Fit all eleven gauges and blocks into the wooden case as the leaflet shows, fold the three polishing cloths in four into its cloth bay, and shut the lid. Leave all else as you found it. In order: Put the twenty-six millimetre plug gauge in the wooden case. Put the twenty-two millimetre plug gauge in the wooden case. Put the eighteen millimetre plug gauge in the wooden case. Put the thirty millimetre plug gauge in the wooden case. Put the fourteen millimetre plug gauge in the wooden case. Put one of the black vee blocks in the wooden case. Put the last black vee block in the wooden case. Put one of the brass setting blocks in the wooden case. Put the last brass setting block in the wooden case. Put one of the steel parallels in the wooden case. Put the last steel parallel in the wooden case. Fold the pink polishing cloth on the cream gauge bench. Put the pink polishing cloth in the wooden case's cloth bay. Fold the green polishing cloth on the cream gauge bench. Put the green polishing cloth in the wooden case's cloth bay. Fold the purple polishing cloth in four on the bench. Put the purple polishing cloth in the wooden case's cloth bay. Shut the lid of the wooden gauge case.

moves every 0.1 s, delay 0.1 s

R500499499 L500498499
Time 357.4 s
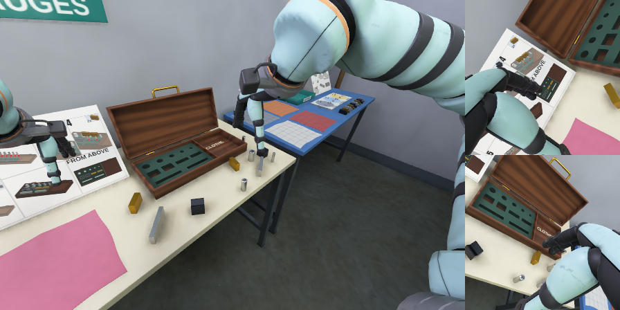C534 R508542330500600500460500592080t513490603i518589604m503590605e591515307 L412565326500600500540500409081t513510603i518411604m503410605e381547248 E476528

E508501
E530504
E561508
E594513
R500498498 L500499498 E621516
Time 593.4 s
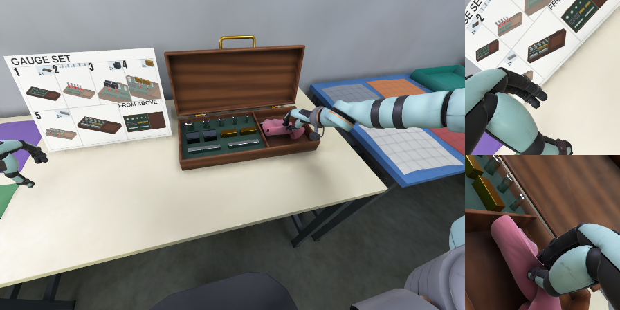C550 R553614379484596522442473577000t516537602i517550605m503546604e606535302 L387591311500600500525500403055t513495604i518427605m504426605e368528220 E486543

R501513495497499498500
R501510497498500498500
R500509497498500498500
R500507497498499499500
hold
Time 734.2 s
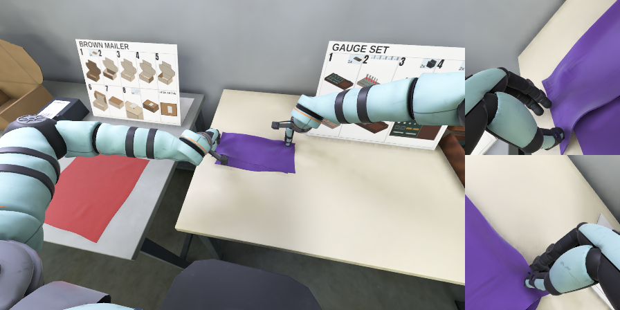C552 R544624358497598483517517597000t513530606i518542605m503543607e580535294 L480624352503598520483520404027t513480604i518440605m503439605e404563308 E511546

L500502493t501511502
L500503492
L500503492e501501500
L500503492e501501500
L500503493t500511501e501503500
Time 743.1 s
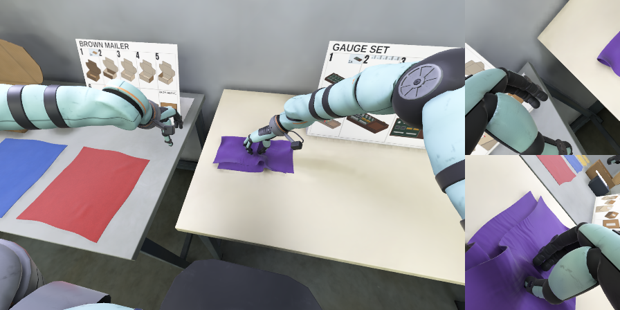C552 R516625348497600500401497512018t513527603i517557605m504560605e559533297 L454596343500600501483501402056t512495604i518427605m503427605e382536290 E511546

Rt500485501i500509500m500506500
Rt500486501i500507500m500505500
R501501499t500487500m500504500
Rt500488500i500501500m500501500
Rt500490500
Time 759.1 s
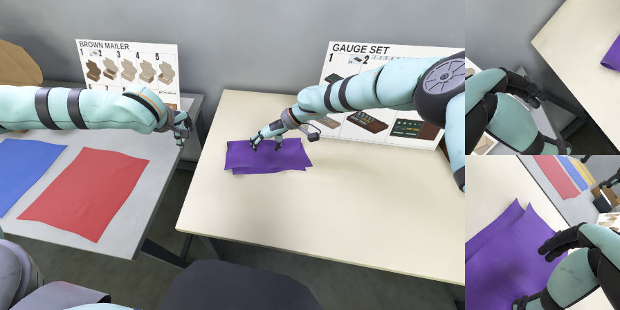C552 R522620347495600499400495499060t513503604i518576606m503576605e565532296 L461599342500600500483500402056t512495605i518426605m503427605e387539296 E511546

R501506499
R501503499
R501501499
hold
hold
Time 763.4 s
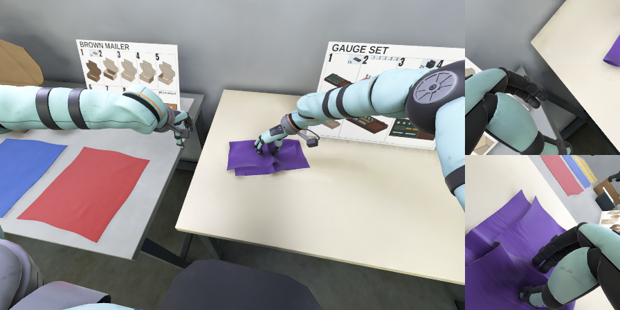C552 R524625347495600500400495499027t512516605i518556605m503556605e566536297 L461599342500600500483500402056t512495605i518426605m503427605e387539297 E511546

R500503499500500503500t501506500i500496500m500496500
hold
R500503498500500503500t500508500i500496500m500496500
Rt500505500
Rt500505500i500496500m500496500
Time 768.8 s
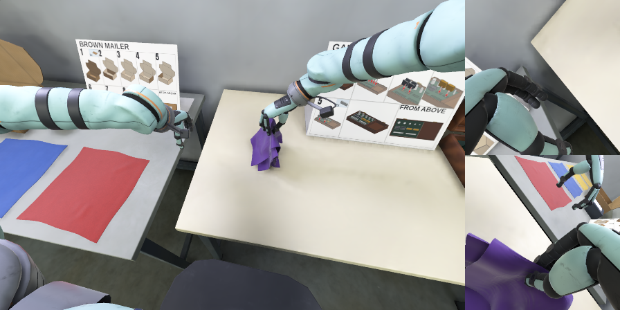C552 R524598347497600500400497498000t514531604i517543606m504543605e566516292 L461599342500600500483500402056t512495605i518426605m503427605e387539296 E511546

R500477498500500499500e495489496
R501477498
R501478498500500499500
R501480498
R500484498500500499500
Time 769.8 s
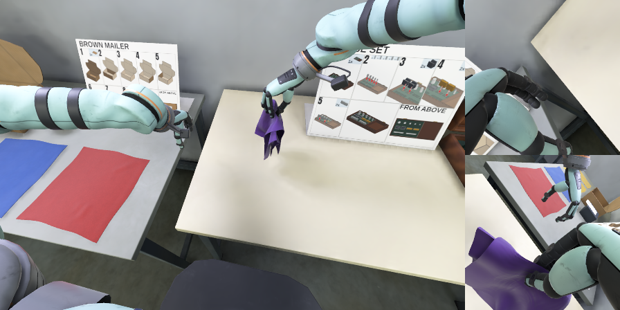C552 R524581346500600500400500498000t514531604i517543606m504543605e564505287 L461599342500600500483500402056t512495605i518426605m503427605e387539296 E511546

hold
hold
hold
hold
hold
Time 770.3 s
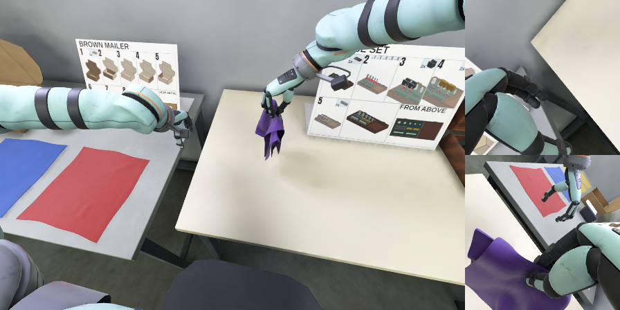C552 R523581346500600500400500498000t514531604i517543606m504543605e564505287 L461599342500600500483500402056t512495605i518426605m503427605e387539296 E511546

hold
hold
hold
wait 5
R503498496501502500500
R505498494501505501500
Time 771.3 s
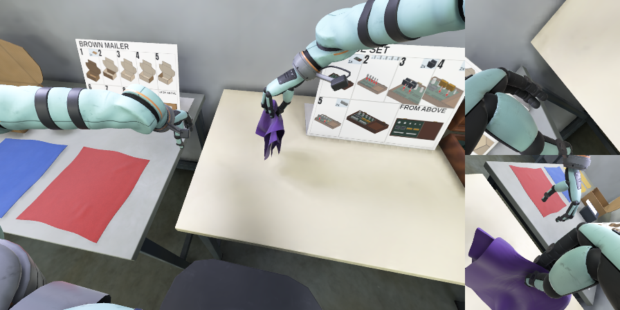C552 R523581346500600500400500498000t514531604i517543606m504543605e563505287 L461599342500600500483500402056t512495605i518426605m503427605e387539296 E511546

R508497492501509502500
R510497491501511503500
R512497490501512503500
R512497489501513503500
R512497489502514503500
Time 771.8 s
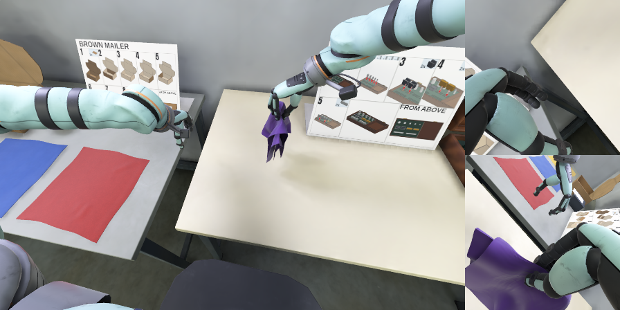C552 R528581343496600502401496515000t514531604i517543606m504543605e569499282 L461598342500600500483500402056t512495605i518426605m503427605e387539296 E511546

R512497489502514503500
R512497489501514503500
R512497489501514503500
R512497489501514503500
R512497489501513503500
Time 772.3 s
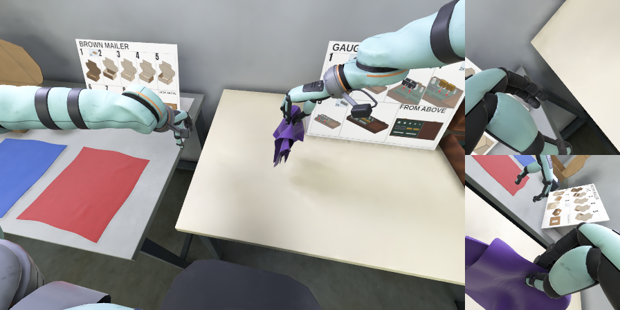C552 R534580338491599507409489541000t514531604i517543606m504543605e579493274 L461599342500600500483500402056t512495605i518426605m503427605e387539296 E511546

R512497489502513503500
R512497489502514503500
R512497489501514503500
R511498489501514503500
R512498489501514503500
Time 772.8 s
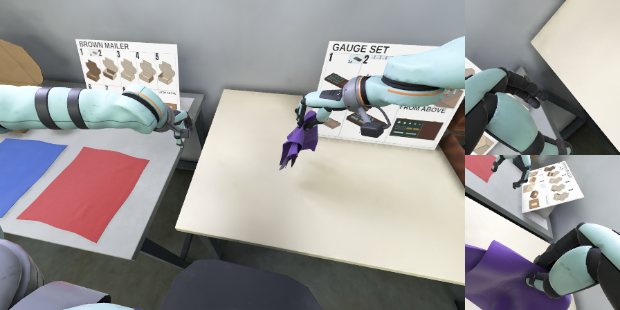C552 R540579333488599512424483562000t514531604i517543606m504543605e591492266 L461599342500600500483500402056t512495605i518426605m503427605e387539296 E511546

R514498488501513502500
R516499487499513501500
R517500488498514500500
R517501488497514499500e518508486
R517501487497514499500
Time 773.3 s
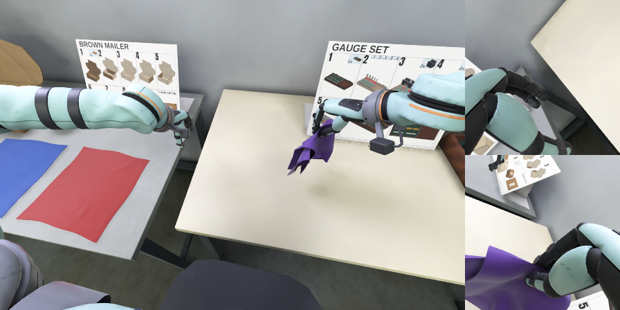C552 R548579327489598515443481580000t514531604i517543606m504543605e605497257 L461598342500600500483500402056t512495605i518426605m503427605e387539296 E511546

R518501487497514499500e516510486
R518500488497514499500e515510486
R518500487497514499500e513510487
R518500487497514499500e513510487
R518500487497514499500e512511488
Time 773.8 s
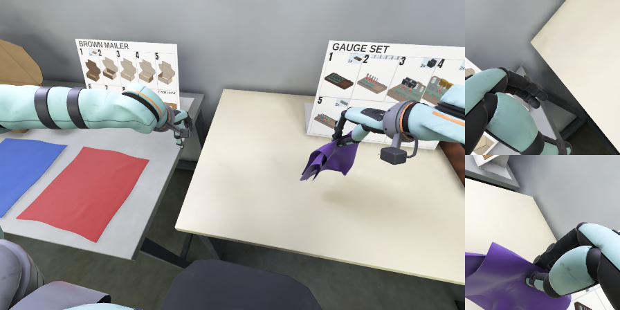C552 R558580320494599512467487593000t514531604i517543606m504543605e614503248 L461598342500600500483500402056t512495605i518426605m503427605e387539296 E511546

R518501487497514499500e511511488
R518501488497514500500e510510488
R517500488497514500500e509510489
R518500487497514499500e508510489
R518501487497514499500
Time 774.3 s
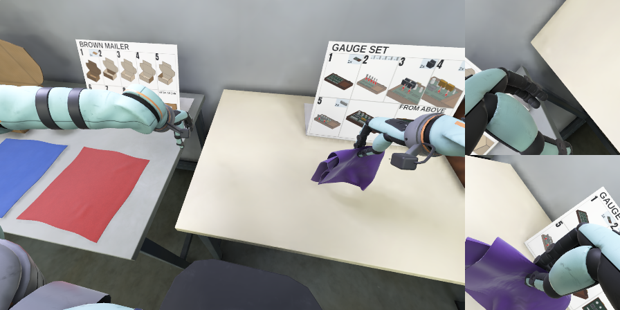C552 R568581314497600507493492599000t514531604i517543606m504543605e621509241 L461599342500600500483500402056t512495605i518426605m503427605e387539297 E511546

R518500488497514499500
R517500488497514499500
R515500489497512499500
R512500491497510499500
R509500493498507499500
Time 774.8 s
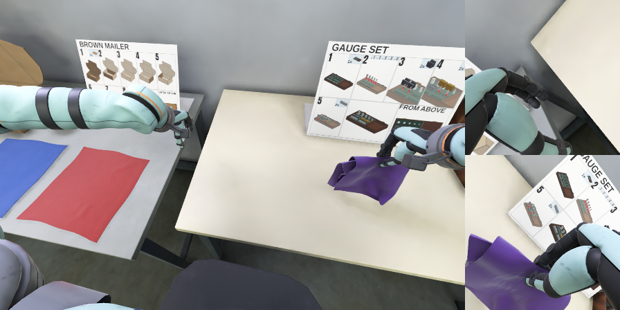C552 R578582308499600502518498598000t514531604i517543606m504543605e624512235 L461599342500600500483500402056t512495605i518426605m503427605e387539297 E511546

R506499495499505499500e502505499
hold
hold
hold
hold
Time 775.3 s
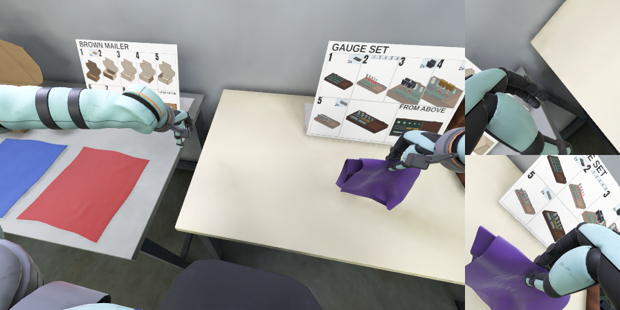C552 R581583306500600500526500597000t514531604i517543606m504543605e624513233 L461598342500600500483500402056t512495605i518426605m503427605e387539297 E511546

hold
hold
R499499499
hold
hold
hold
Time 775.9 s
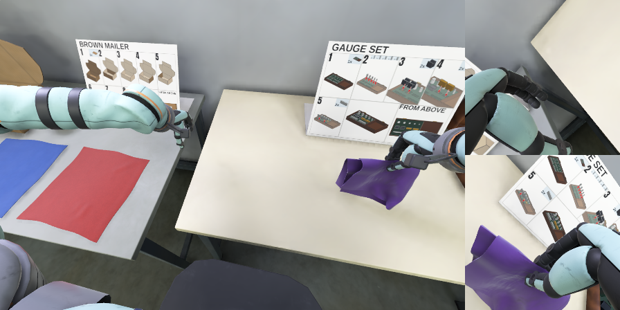C552 R580583306501600500526500597000t514531604i517543606m504543605e624513233 L461599342500600500483500402056t512495605i518426605m503427605e387539297 E511546

hold
B500498500
B500493500
B499487500
B499480501
R504499498 B499474501
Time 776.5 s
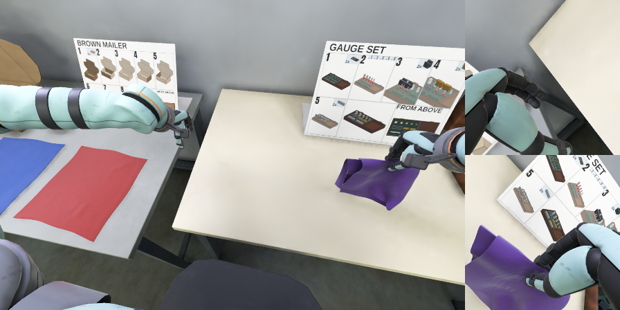C552 R581582306501600500526500597000t514531604i517543606m504543605e625513233 L462599342501600500483500402056t512495605i518426605m503427605e387539296 E512546

B498469500
B498464500
B498458501
B497453501
B497449501
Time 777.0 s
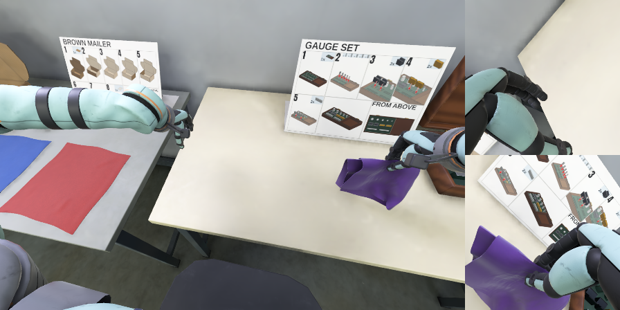C552 R581582306501600500526500597000t514531604i517543606m504543605e623513234 L461599342501600500483500402056t512495605i518426605m503427605e385539297 E512546

B497445501
B497441501
B497438501
B497435502
B496433502
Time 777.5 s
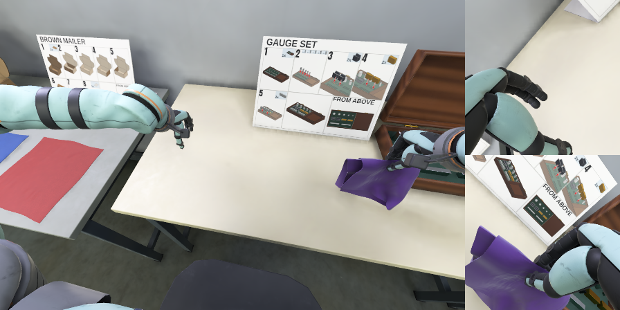C552 R580583306501600500526500597000t514531604i517543606m504543605e621513234 L461599342500600500483500402056t512495605i518426605m503427605e384539298 E511546

B496430501
B496429501
B496428501
B496428501
B496427502
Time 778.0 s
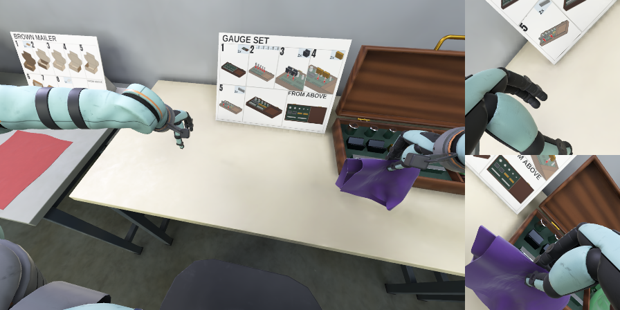C552 R580583306500600500526500597000t514531604i517543606m504543605e620513234 L461598342500600500483500402056t512495605i518426605m503427605e383539298 E511546

B496428502
B496429501
B497431501
B497433501
B496435501
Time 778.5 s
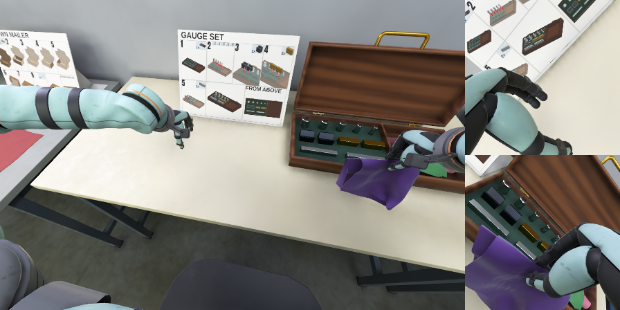C552 R580583306500600500526500597000t514531604i517543606m504543605e620513235 L461598342500600500483500402056t512495605i518426605m503427605e383539298 E511546

B496438502
B497442502
B498446501
B498450500
B497455501
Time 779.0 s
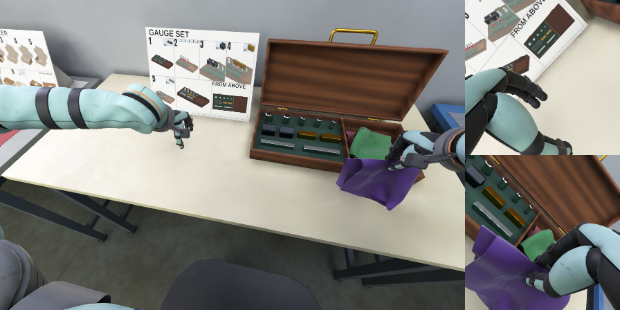C552 R580583306500600500526500597000t514531604i517543606m504543605e621513234 L461598343500600500483500402056t512495605i518426605m503427605e383539298 E511546

B497460501
B498465501
B499470500
B499476500
B499482500
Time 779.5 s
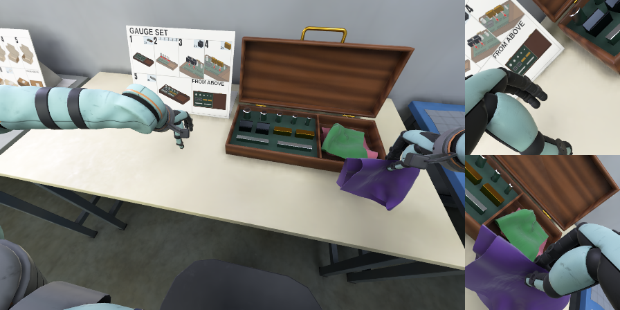C552 R580583306500600500526500597000t514531604i517543606m504543605e622513234 L461598343500600500483500402056t512495605i518426605m503427605e385539297 E511546

B499488501
L497499499 B500494501
hold
hold
hold
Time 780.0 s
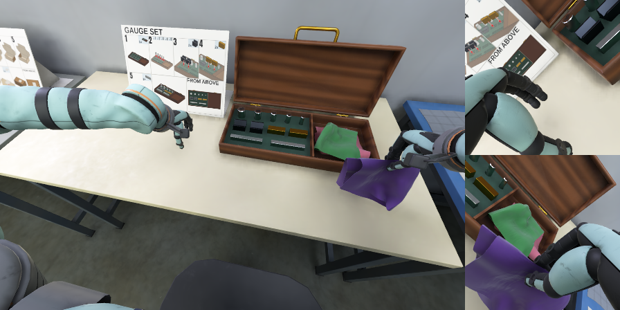C552 R580583306500600500526500597000t514531604i517543606m504543605e624513234 L461599342500600500483500402056t512495605i518426605m503427605e386539297 E511546

hold
hold
hold
hold
hold
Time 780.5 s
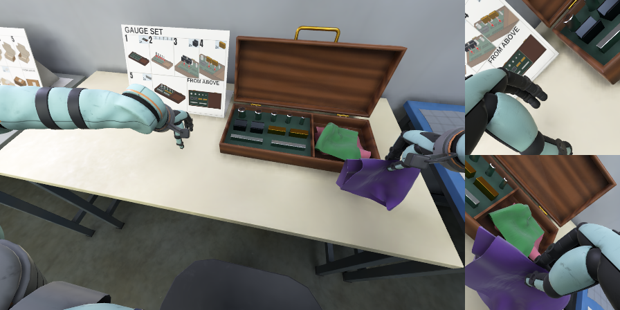C552 R580583306500600500526500597000t514531604i517543606m504543605e624513233 L461598342500600500483500402056t512495605i518426605m503427605e386539297 E511546

hold
hold
hold
hold
hold
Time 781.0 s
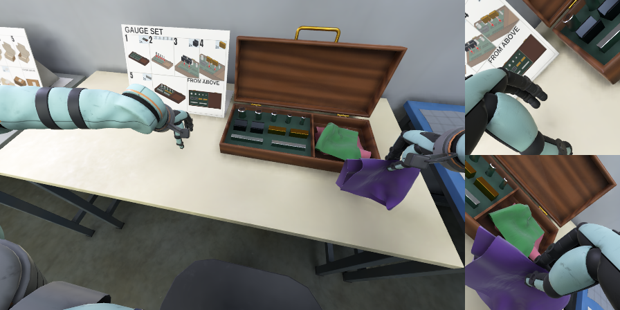C552 R580583306501600500526500597000t514531604i517543606m504543605e624513233 L461599342500600500483500402056t512495605i518426605m503427605e387539297 E511546

hold
hold
hold
hold
hold
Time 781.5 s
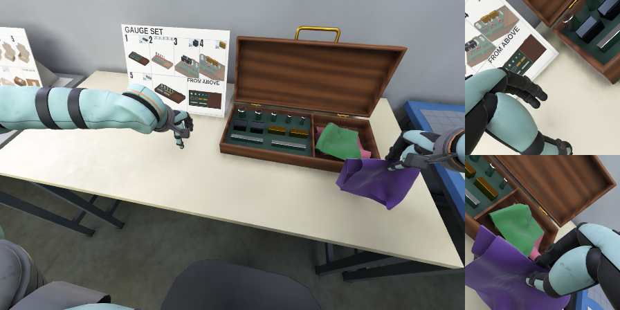C552 R580583306501600500526500597000t514531604i517543606m504543605e624513233 L461599342500600500483500402056t512495605i518426605m503427605e387539297 E511546

hold
hold
R499502501
R498506502
R496509504
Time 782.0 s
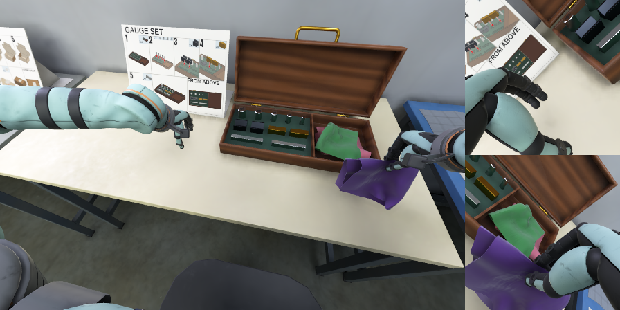C552 R580584307500600500526500597000t514531604i517543606m504543605e624513234 L461598342500600500483500402056t512495605i518426605m503427605e387539297 E511546

R496511506
R496513508
R497512510500500501500
R499509513
R501506515499500500500
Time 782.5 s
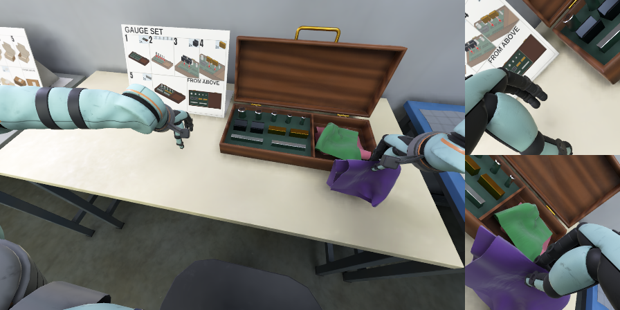C552 R578591311500600500526500597000t514531604i517543606m504543605e623514242 L461599342500600500483500402056t512495605i518426605m503427605e387539296 E511546

R502504516499500500500
R503502518
R504501519499500500500
R504501519
R504502518499500501500
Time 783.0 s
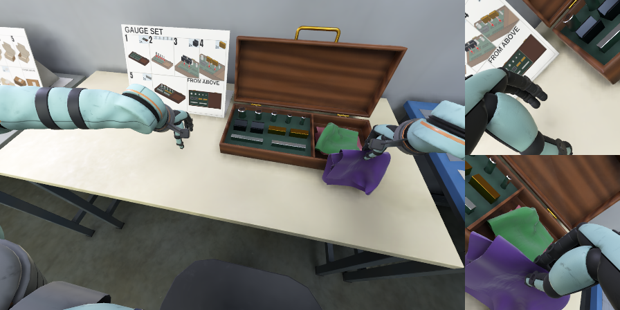C552 R580593322500600497526503597000t514531604i517543606m504543605e620514250 L461599342500600500483500402056t512495605i518426605m503427605e387539296 E511546

R504502518
R504502519499500500500
R504502519499500500500e491500516
R504502518499500500500
R504502518499500500500
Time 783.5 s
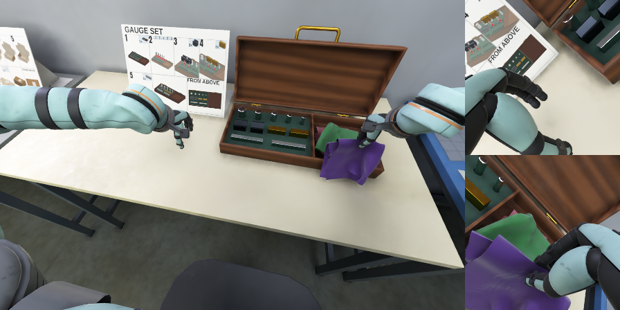C552 R582595332499600494526506596000t514531604i517543606m504543605e616515258 L461598342500600500483500402056t512495605i518426605m503427605e387539296 E511546

R504503518499500501500
R504504518499500501500
R504504518499500500500
R504505518499500500500
R504505518499500500500
